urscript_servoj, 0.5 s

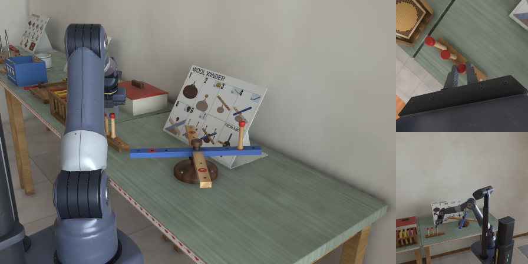R joints -47 38 70 0 48 2, 476 440 117, 29 30 -91, 71 -70 -1, 20. Torso joints 391. Base. Camera -358 -704 625, 70 60 -38, 66 -75 3
servoj([-0.8151, 0.6614, 1.2184, -0.0081, 0.8324, 0.0321])
rq_move(208)
set_torso([0.391])
set_base([0.000, 0.000, 0.0000])

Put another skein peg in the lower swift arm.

servoj([-0.7869, 0.5464, 1.1997, -0.0070, 0.9663, 0.0284])
rq_move(233)
set_base([0.000, 0.000, -0.0004])
